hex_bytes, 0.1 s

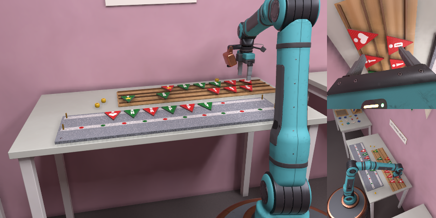R 402 432 1489, 0 100 -1, 19 -1 -98, 93. Camera 499, -1 38 93, 100 3 0

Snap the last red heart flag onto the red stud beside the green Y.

86F79E82880080080027E
